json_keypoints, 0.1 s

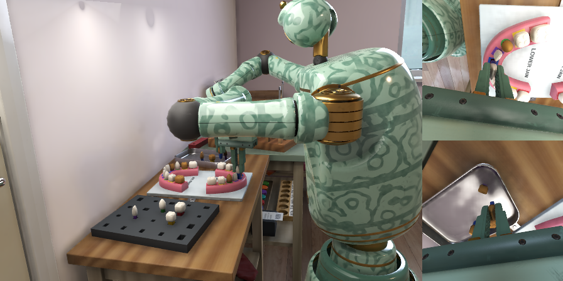R 478 -239 60, 0 -1 -100, -84 54 -1, 11. L 370 -13 69, -1 0 -100, 98 -21 0, 11. Base. Camera 191 987 432, 25 -93 -26, -97 -24 -5
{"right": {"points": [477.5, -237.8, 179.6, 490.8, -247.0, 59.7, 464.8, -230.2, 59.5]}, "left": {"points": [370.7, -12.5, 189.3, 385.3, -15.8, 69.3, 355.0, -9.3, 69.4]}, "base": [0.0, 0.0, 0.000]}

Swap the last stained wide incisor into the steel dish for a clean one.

{"right": {"points": [477.4, -238.1, 167.4, 486.4, -244.2, 47.5, 469.6, -233.3, 47.3]}, "left": {"points": [370.5, -12.5, 176.9, 379.8, -14.8, 56.8, 360.3, -10.6, 56.9]}, "base": [0.0, -0.1, 0.000]}
